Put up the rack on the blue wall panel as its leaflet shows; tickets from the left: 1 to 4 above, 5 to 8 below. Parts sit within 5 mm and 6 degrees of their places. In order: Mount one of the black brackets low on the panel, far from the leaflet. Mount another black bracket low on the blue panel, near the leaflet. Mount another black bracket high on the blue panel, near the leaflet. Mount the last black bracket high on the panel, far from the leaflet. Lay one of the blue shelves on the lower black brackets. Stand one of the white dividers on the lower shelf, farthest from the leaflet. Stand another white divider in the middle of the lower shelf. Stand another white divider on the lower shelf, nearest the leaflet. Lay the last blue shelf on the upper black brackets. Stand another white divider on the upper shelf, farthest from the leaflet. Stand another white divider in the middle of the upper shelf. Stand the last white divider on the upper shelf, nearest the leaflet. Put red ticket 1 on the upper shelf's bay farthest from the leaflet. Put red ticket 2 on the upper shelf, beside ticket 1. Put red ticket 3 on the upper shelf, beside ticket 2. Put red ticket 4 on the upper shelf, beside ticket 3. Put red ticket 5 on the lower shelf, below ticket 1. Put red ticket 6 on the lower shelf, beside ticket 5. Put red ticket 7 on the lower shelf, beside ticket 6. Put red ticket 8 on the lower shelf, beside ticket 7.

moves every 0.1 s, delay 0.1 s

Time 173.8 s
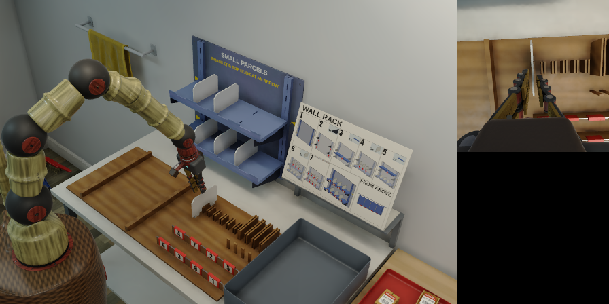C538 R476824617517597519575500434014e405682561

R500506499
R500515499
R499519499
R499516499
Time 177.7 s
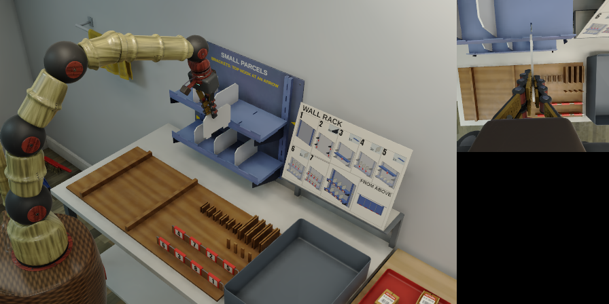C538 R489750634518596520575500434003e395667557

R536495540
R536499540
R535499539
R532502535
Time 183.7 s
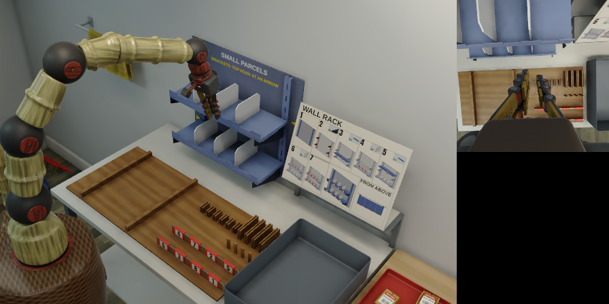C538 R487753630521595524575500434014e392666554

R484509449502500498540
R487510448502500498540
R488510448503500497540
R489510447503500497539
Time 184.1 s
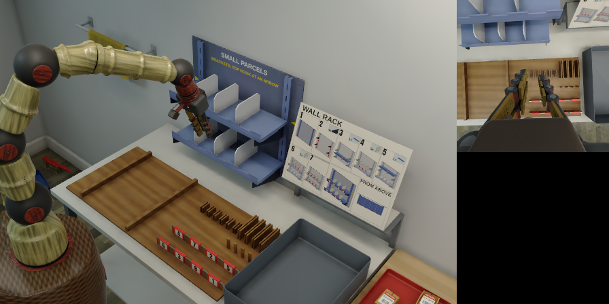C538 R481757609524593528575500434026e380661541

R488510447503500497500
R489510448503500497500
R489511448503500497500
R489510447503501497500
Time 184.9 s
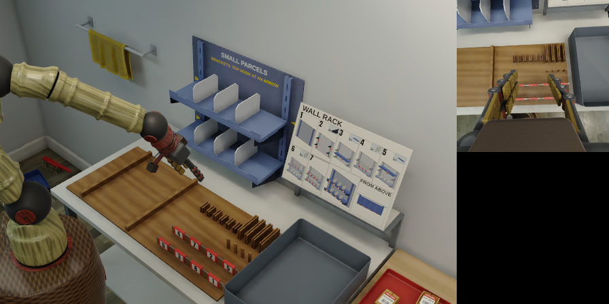C538 R472767566533586538575500434061e357661527

R492508462502501498500
R495505473
R497502486500500499500
hold
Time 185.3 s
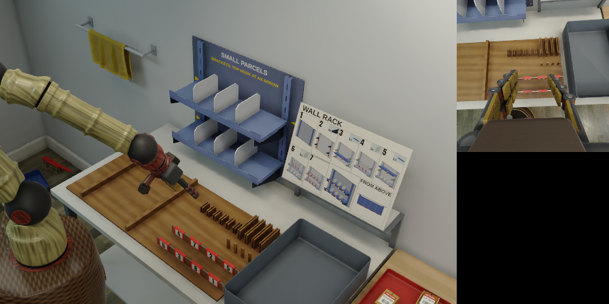C538 R469771552536584540575500434061e353662527

hold
hold
hold
hold
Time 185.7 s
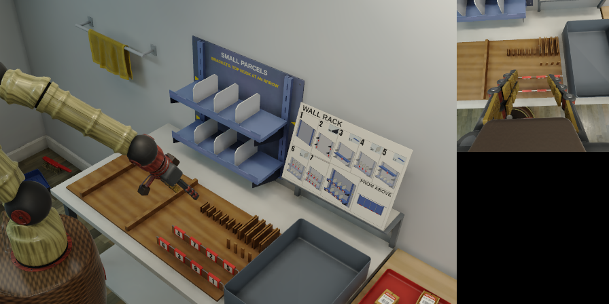C538 R469771552536584540575500434061e353663527

hold
R499499500
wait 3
R499500499
R499504499e502505500
R499509499e502511500
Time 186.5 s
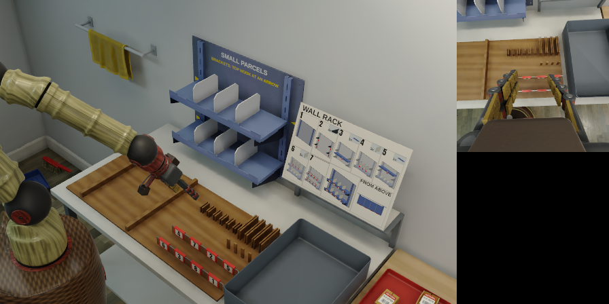C538 R469771552536584540575500434061e353663527

R499515499e502517500
R500520499e503519500
R499523499e504521500
R499523499e503521500
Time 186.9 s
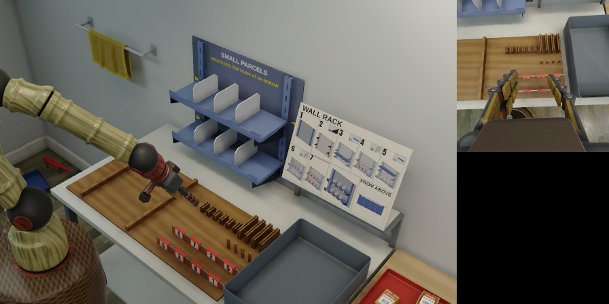C538 R469779552536584540575500434061e353669527

R499520499e502521500
R499517499e501520500
R499518499e501520500
R499518499e501520500
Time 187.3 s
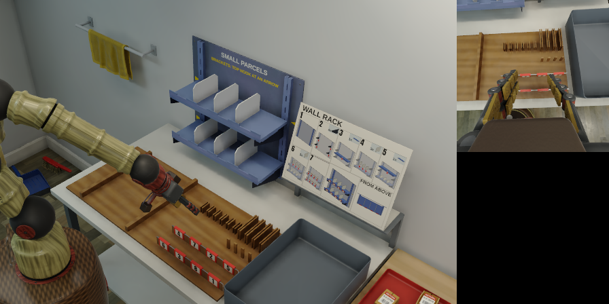C538 R469788552536584540575500434061e354677527

R499520499e502520500
R500518499e502519500
R499518499e502519500
R499517499e501519500
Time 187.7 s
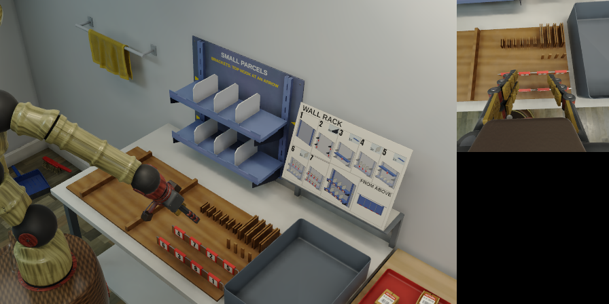C538 R469797552536584540575500434061e354686527

R499517500e501519500
R499516500e501519500
R499516499e501519500
R499517499e501519500
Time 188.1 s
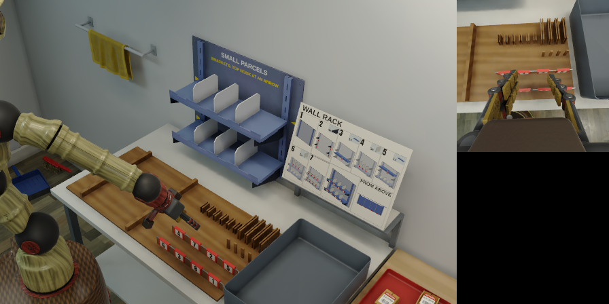C538 R469804552536584540575500434061e354694527

R499518499e502519500
R500517499e502518500
R499516499e501518500
R499516499e501518500
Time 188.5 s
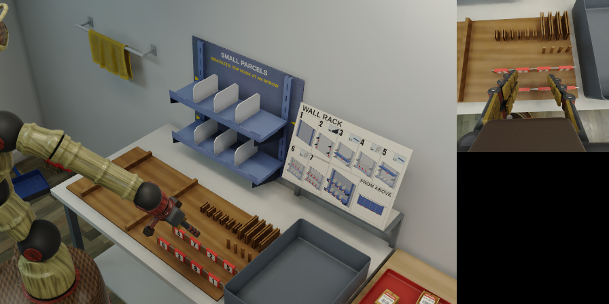C538 R469812552536584540575500434061e354701527

R499516499e501518500
R500514499e501518500
R499511500e499517500
R499505500e498511500
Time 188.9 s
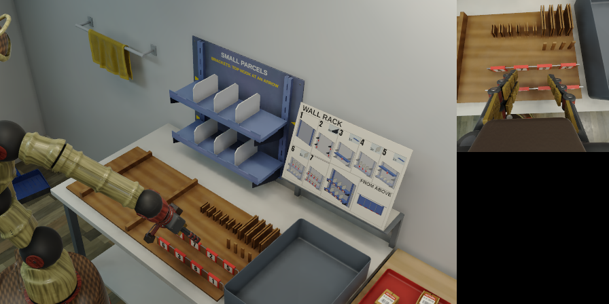C538 R469819552536584540575500434061e354709527

Re499505500
hold
hold
R501500498
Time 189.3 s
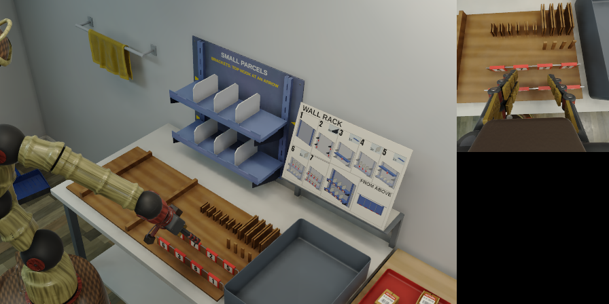C538 R469820552536584540575500434061e353712527

R505503491
R512507483
R519511474500500501500
R525514467
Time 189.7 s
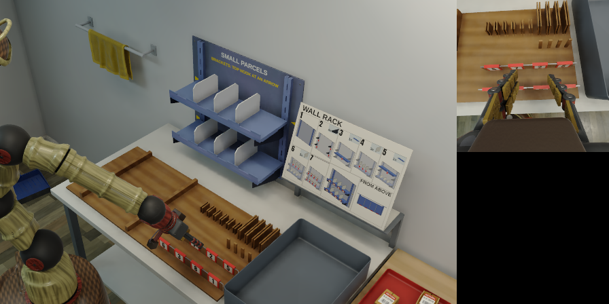C538 R472822547535584540575500434061e356712527

R528515463499501500500
R527517463
R522521469
R516525477
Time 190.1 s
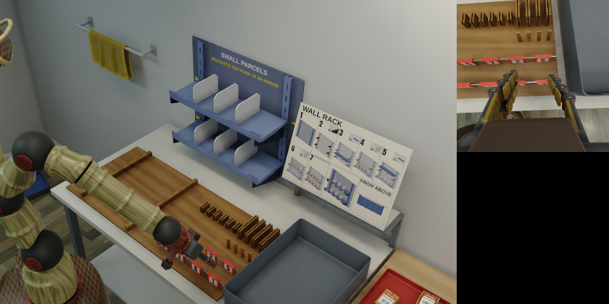C538 R484829533535585540575501434061e372714524

R509524487
R503519495
R499510500
hold
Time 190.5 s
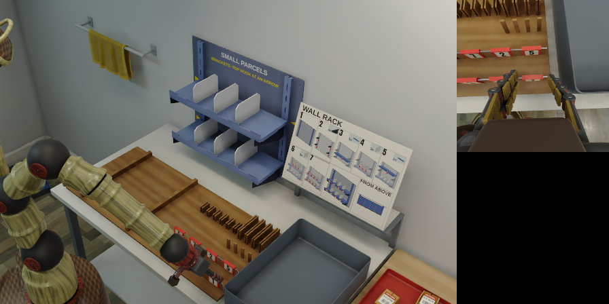C538 R488839528535585540575500434061e382718521

R498498500499500500500
R499498500
hold
hold
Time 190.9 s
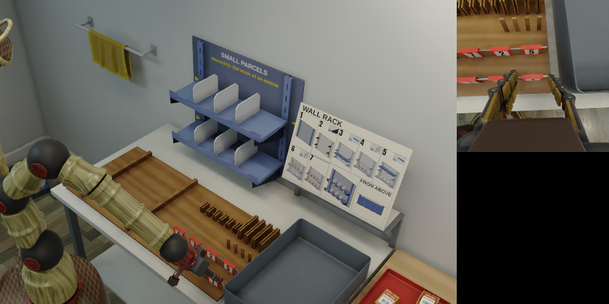C538 R488839528535585539575500434061e382718521

hold
R499499501
R499499502
hold
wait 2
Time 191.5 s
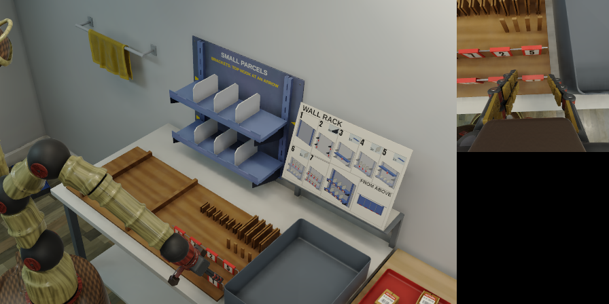C538 R488839528535585539575500434061e382718521

R498506499
R498514499
R499515500
R500509500500500499500
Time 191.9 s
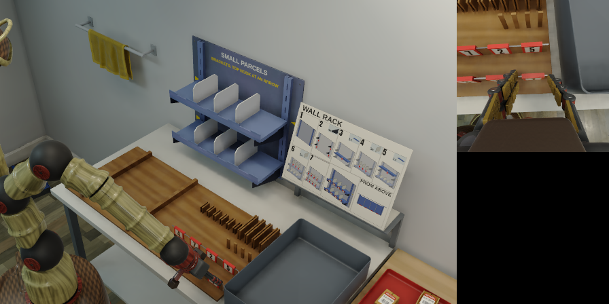C538 R487844528535585539575500434061e384720521

hold
hold
hold
R499499500500500500477
